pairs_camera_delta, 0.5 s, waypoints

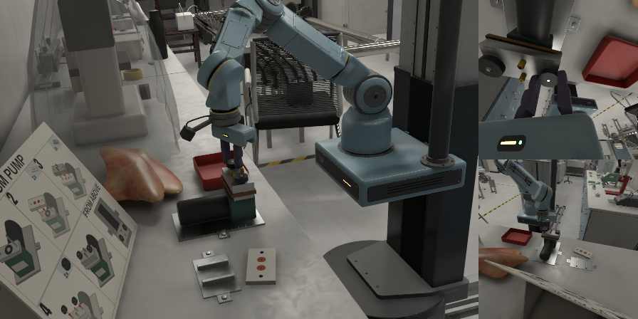R -24 -1 1141, 8 91 40, -66 -26 70, 28. Camera 570, -8 -91 -40

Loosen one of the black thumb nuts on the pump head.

position x=+0 y=-1 z=-1 grip=+11
